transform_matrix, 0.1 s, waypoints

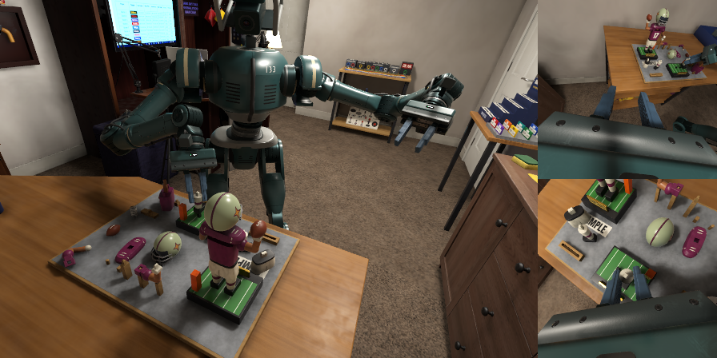R 503 -168 895, 56 11 -82, 21 -98 2, 21. L 534 347 1062, 51 -67 -54, -79 -61 -1, 40. Base. Camera 1091 -107 1306, -84 17 -51, 15 99 7
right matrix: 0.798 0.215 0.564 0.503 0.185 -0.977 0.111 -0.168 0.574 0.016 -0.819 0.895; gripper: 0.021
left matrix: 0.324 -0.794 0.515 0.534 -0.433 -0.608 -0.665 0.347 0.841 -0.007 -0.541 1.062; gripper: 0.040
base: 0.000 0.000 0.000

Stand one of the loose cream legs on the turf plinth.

right matrix: 0.798 0.221 0.561 0.504 0.189 -0.975 0.116 -0.168 0.572 0.014 -0.820 0.888; gripper: 0.000
left matrix: 0.324 -0.794 0.515 0.534 -0.433 -0.608 -0.665 0.347 0.841 -0.008 -0.541 1.062
base: 0.000 0.000 0.001
